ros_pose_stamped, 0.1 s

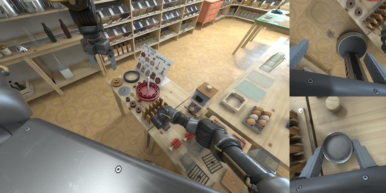R 486 -17 41, 40 -24 -88, -53 -85 0, 57. L 472 362 508, 0 0 -100, 0 -100 0, 110. Base. Camera 121 25 832, 57 20 -80, 33 -94 0
right_pose: {position: {x: 0.4860, y: -0.0173, z: 0.0405}, orientation: {x: 0.933, y: -0.268, z: 0.232, w: 0.065}}
right_gripper: {position: 0.0569}
left_pose: {position: {x: 0.4716, y: 0.3620, z: 0.5083}, orientation: {x: 1.000, y: 0.000, z: -0.001, w: 0.000}}
left_gripper: {position: 0.1100}
base: {forward: 0.0000, left: 0.0000, turn_left: 0.000}

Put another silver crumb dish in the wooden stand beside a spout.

right_pose: {position: {x: 0.4842, y: -0.0305, z: 0.0796}, orientation: {x: 0.933, y: -0.269, z: 0.232, w: 0.065}}
right_gripper: {position: 0.0519}
left_pose: {position: {x: 0.4714, y: 0.3614, z: 0.5085}, orientation: {x: 1.000, y: 0.000, z: 0.000, w: 0.000}}
